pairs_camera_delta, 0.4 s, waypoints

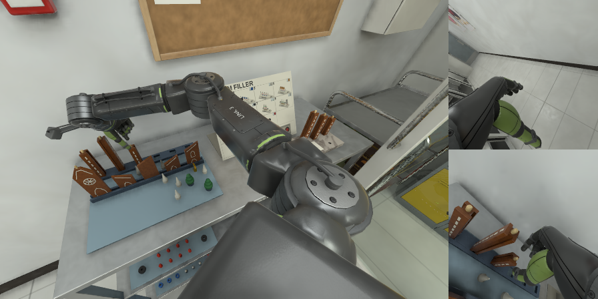R -357 -29 616, 19 62 76, -44 -64 63, 23, tips 15 20 125, 15 73 125, 6 44 74, -10 40 66, -22 39 59. L -492 438 5, -1 70 72, 99 8 -7, 96, tips 15 12 123, 21 -106 124, 4 -106 125, -13 -107 122, -28 -104 102. Base. Head -52 46. Camera 565, 0 -70 -72

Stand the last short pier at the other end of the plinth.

R: position x=+0 y=+26 z=+31 rotation rx=+0.0 ry=-0.5 rz=+0.0 grip=+1 thumb thumb_x=+0 thumb_y=+0 thumb_z=+0 index index_x=+0 index_y=+0 index_z=+0 middle middle_x=+0 middle_y=+0 middle_z=+0 ring ring_x=+0 ring_y=+0 ring_z=+0 little little_x=+0 little_y=+0 little_z=+0 | L: position x=+0 y=+0 z=+0 | base forward=+0 left=+0 turn_left=+0.0
